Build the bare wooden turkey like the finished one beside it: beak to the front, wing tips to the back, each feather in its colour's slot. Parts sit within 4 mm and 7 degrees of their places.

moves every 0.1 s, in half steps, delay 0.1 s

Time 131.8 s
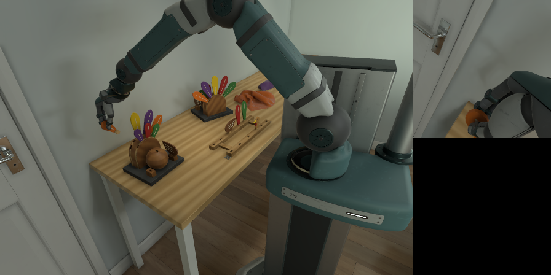C531 R408600442482598490423492563002t515538624i524553626m506555625e511509399

R522572545503508501500
R522560538
R522550533503504501500
R519538526502504499500
R515528519502502499500
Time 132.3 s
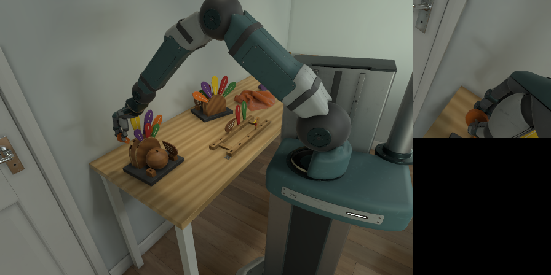C531 R413617452481598492426491567002t515538624i524553626m506555625e507515405

R508514511
hold
hold
hold
R501504502
R505508504
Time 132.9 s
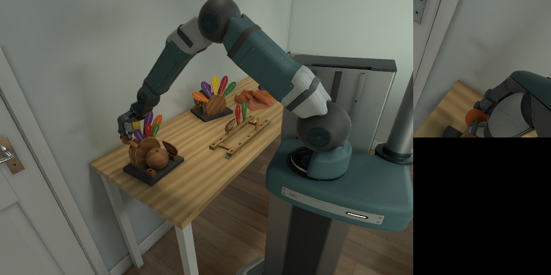C531 R415620454481598493426491567002t515538624i524553626m506555625e507516406

R506512506
R506512506500500500500
hold
R502502504
R501500502500500500500
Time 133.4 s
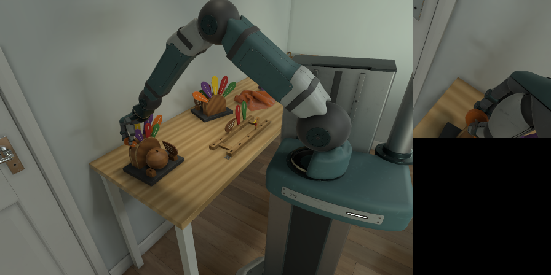C531 R416622455482598494427491567002t515538624i524553626m506555625e507517407

hold
hold
R504506503
R506512506
R506514508500500500500
R506512508
